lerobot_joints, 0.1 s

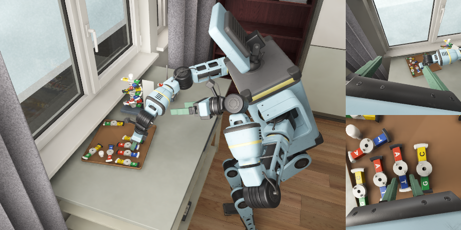R joints 108 2 -105 51 -110 64 75, 677 -55 21, 33 -10 -94, -30 -96 0, 33. L joints 87 60 -11 138 -109 80 15, 467 247 474, 84 -42 -33, -52 -78 -34, 110. Torso joints 375. Base. Camera 587 1150 1140, -8 -79 -61, -100 10 0
{"right_j1.pos": 108.4, "right_j2.pos": 2.4, "right_j3.pos": -104.9, "right_j4.pos": 50.7, "right_j5.pos": -109.5, "right_j6.pos": 64.3, "right_j7.pos": 74.7, "right_grip.pos": 30, "left_j1.pos": 87.1, "left_j2.pos": 60.2, "left_j3.pos": -10.8, "left_j4.pos": 138.4, "left_j5.pos": -108.6, "left_j6.pos": 80.0, "left_j7.pos": 14.8, "left_grip.pos": 100, "t1.pos": 374.6, "forward.pos": 0.0, "left.pos": 0.0, "turn_left.pos": 0.0}

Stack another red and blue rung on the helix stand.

{"right_j1.pos": 108.3, "right_j2.pos": 2.3, "right_j3.pos": -104.9, "right_j4.pos": 50.6, "right_j5.pos": -109.6, "right_j6.pos": 64.2, "right_j7.pos": 74.7, "right_grip.pos": 0, "left_j1.pos": 87.1, "left_j2.pos": 60.2, "left_j3.pos": -10.8, "left_j4.pos": 138.4, "left_j5.pos": -108.6, "left_j6.pos": 80.0, "left_j7.pos": 14.8, "left_grip.pos": 100, "t1.pos": 374.6, "forward.pos": 0.0, "left.pos": 0.1, "turn_left.pos": 0.0}
